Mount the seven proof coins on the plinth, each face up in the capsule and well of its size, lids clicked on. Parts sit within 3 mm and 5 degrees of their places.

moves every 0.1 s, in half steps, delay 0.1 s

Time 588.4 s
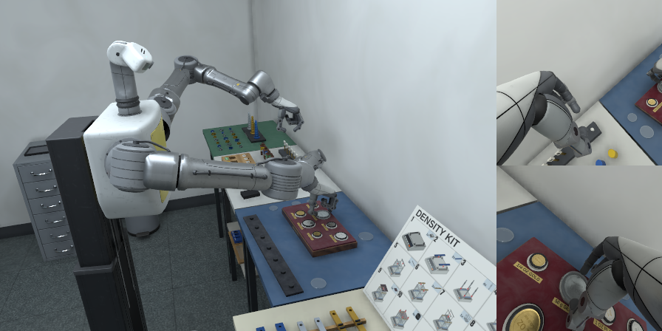C524 R557704588500600499595500531029t515520623i517581624m507548568r489546560e512623500 L532642648500600500400500495014t516471623i518428624m507453580r489456571e427580688

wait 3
R498500498t500504499i500496499
R498498498t500501500i500500501
R498492498t500499501i500501500
R497484495
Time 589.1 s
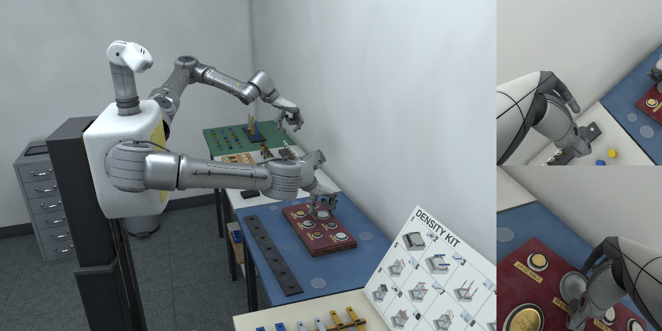C524 R556704588500600499595500531029t515520623i516581624m507548568r489546560e512623500 L532642648500600500400500495014t516471623i518428624m507453580r489456571e427580688

R495472485t500498502i500502500m500500501r500500501
R491466466500504500500t500497502i500504502m500499506r500498505
R485466432500508500500t500498501i500503502r500499506e514484431
R479474402500510500500m500500507r500499506
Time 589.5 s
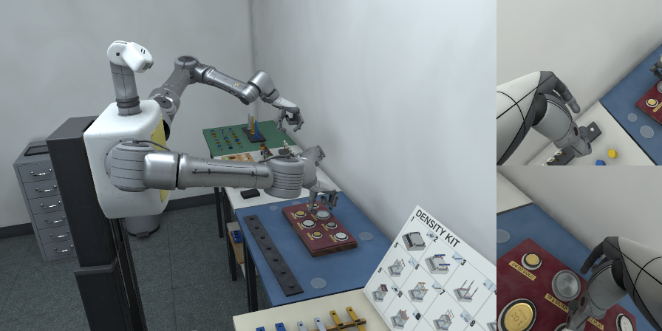C524 R555699584501600499595500530032t514517625i517584625m507547571r489545563e514620496 L532642648500600500400500495014t516471623i518428624m507453580r489456571e427580688

R476482385500510500500m500500507r500499506
R473488380500512500500
R472492382500512502500r500499503
R474496383500512502500m500500502
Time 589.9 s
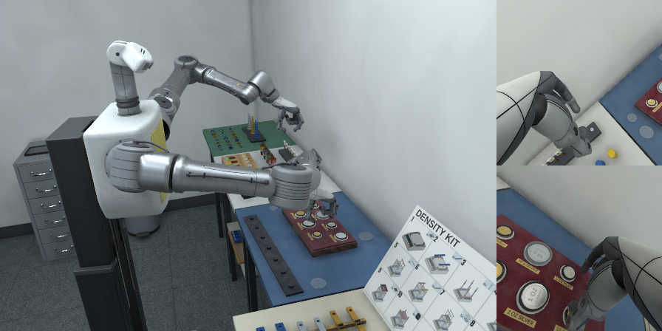C524 R551695561502600500597498522033t514517625i517585626m507547579r489544570e516616475 L532642648500600500400500495014t516471623i518428624m507453580r489456571e427580688

R474500383500512502500r500500501
R475504381500512502500
R475506381498512502500
R472510382498512502500
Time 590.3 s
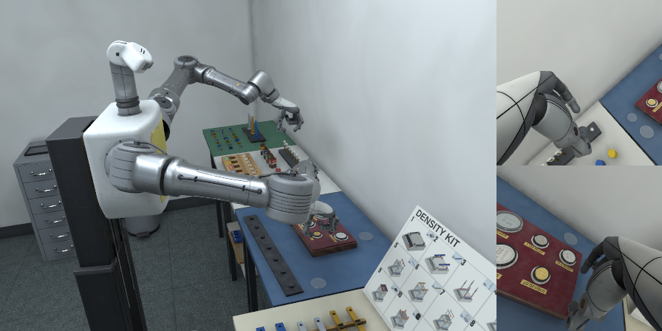C524 R546696538501600501599499514033t514517625i517585626m507547580r489544571e514613455 L532642648500600500400500495014t516471623i518428624m507453580r489456571e427580688

R472512382500512500500e463498407
R474514385500512500500e459500410
R477514389500510500500e455498416
R479514402500510502500
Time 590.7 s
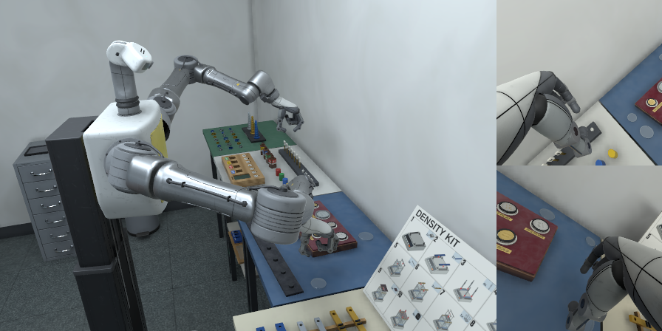C524 R541698514502600500600498506033t514517625i517585626m507547580r489544571e506612435 L532642648500600500400500495014t516471623i518428624m507453580r489456571e427580688

R482510425
R487506451498506500500
R493502472
R497502485
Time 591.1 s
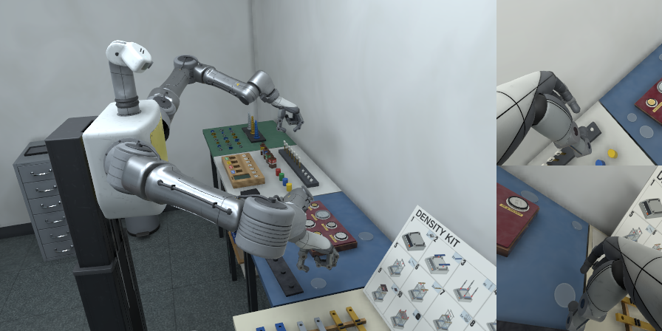C524 R538700501502600500600498501033t514517625i517585626m507547580r489544571e499611423 L532642648500600500400500495014t516471623i518428624m507453580r489456571e427580688

R497500493
hold
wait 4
R498500500
hold
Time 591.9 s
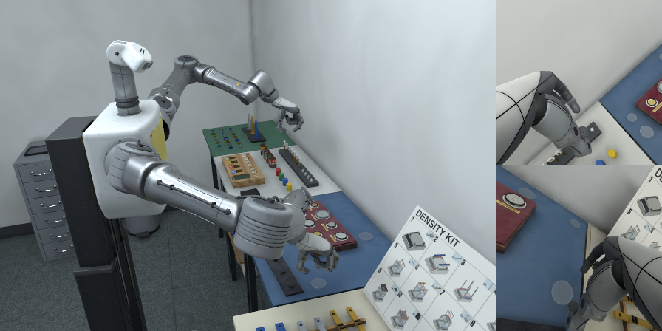C524 R538700500502600500600499501033t514517625i517585626m507547580r489544571e498611422 L532642648500600500400500495014t516471623i518428624m507453580r489456571e427580688

hold
hold
R500520502t501503498i500496498
R501540506t501504498i500495498
R501548506t501504498
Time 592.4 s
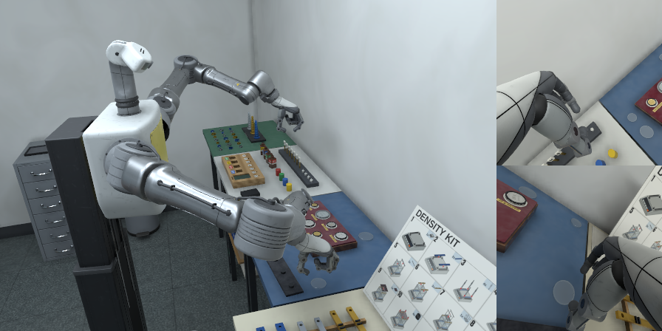C524 R538703500501600500600499501030t514518624i517583625m507547580r489544571e499612422 L532642648500600500400500495014t516471623i518428624m507453580r489456571e427580688

R502540502502500500500t500500501i500499500m500500499
R500530500t500504499i501496498m500500497r500500498
R498520498t500499499i500500499m499500500r500499500
R498512498t500498500i500499500r500500501
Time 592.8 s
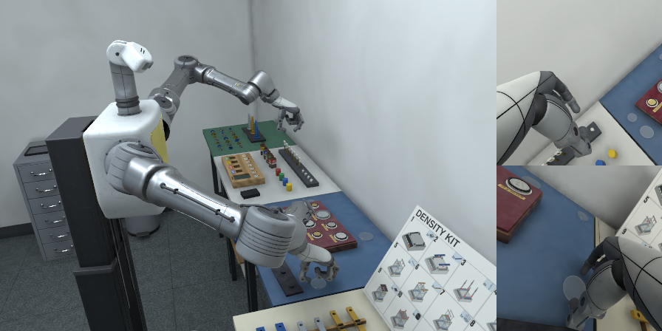C524 R539711501501600500600499501025t515522623i517579623m507547579r489544570e499618425 L532642648500600500400500495014t516471623i518428624m507453580r489456571e427580688

R498506500t500502499i500497500m500500501r500501500
Rt500501500i500501501m500500501r500501500
hold
Rr500499501
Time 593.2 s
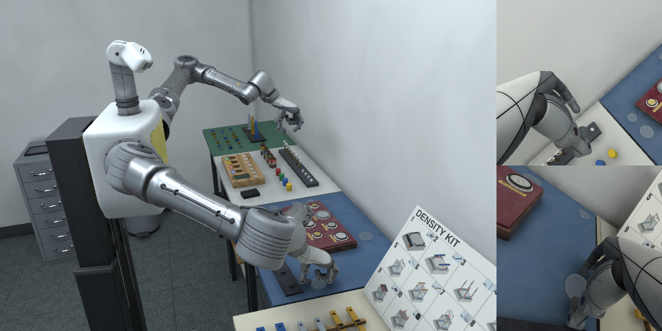C524 R539713501501600500600499501025t515522622i517578623m507547580r489544571e499619425 L532642648500600500400500495014t516471623i518428624m507453580r489456571e427580688

Ri500501500
Rt500502500i500498500
R498500498t501505500i501495500
R499500496i501495500
Rt500500499i500498500
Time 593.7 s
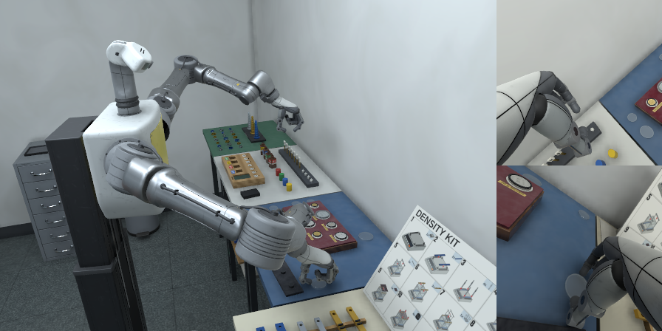C524 R539713501501600500600499501023t515523622i517578624m506547581r489543572e499619425 L532642648500600500400500495014t516471623i518428624m507453580r489456571e427580688

Rt500503499i500497498m500500499r500500499
Rt500505499i500495498m500500497r500500497
Rm500500496
Rt501506499i501495499r500500497
Rt501507499i501494499m500500497r500500497
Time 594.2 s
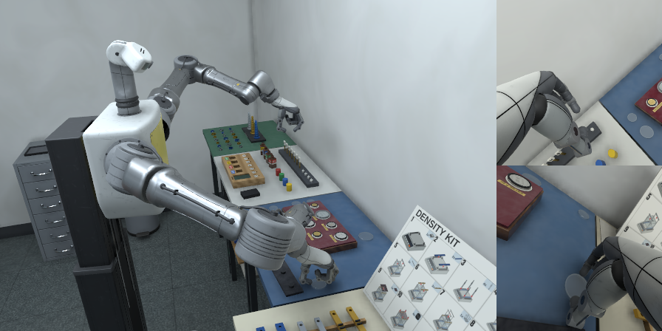C524 R539713501501600500600499501023t515523622i517577623m506547578r489543569e499619425 L532642648500600500400500495014t516471623i518428624m507453580r489456571e427580688

Rt500507499m501500497r500500497
Rt500505499i500496499m501500497r500500497
Rt500504499m500500497r500500497
R498498500m500500497r500501498
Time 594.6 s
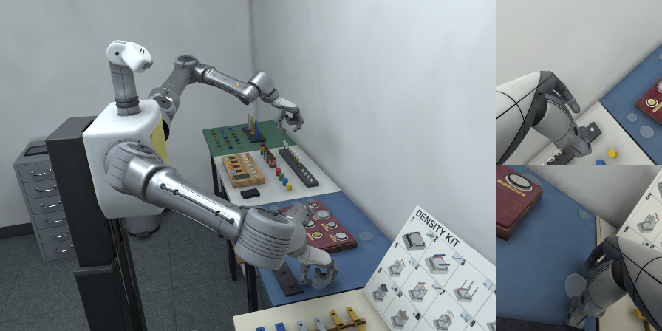C524 R539712501501600500600499501023t515523622i517577624m507547574r489543566e499619425 L532642648500600500400500495014t516471623i518428624m507453580r489456571e427580688

Rm500501498
Rr500502500
R498496498
R498494498
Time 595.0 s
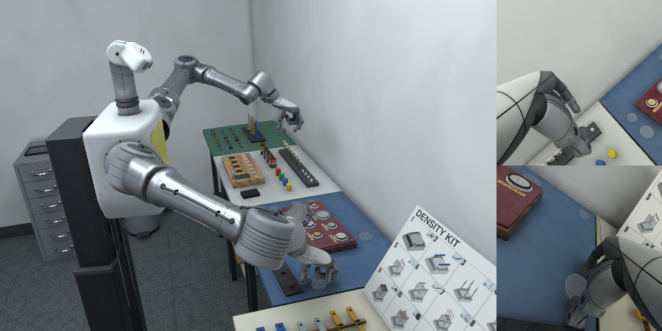C524 R539712501501600500600499501023t515523622i517577624m507548571r489544564e499619425 L532642648500600500400500495014t516471623i518428624m507453580r489456571e427580688

R498490498
R498488500
R498486500
R498482500
